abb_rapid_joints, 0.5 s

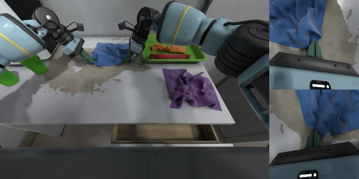R joints 129 7 -98 55 -63 65 -47, 654 41 146, 0 46 -89, 100 0 -1, 2. L joints 115 41 -71 71 -78 85 -61, 642 233 147, -1 -46 -89, -100 -1 1, 2. Torso joints 238. Base. Head 0 57. Camera 234 0 495, 54 0 -84, 0 -100 0
T_ROB_R: MoveAbsJ [129.5,6.8,-98.4,55.0,-63.3,65.3,-47.4], vmax, fine, tool0;
T_ROB_R: g_MoveTo 2.0;
T_ROB_L: MoveAbsJ [114.9,40.6,-70.7,71.2,-78.3,84.6,-60.5], vmax, fine, tool0;
T_ROB_L: g_MoveTo 1.8;
Set_torso [238.1];
Set_base [0.0,0.0,0.0];
Set_head [-0.1,57.4];

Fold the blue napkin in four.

T_ROB_R: MoveAbsJ [134.8,11.6,-96.4,64.9,-62.4,67.3,-41.3], vmax, fine, tool0;
T_ROB_R: g_MoveTo 3.9;
T_ROB_L: MoveAbsJ [119.0,42.6,-68.2,74.6,-75.5,89.2,-56.7], vmax, fine, tool0;
T_ROB_L: g_MoveTo 3.8;
Set_base [-0.1,0.0,0.0];
Set_head [-0.2,57.2];
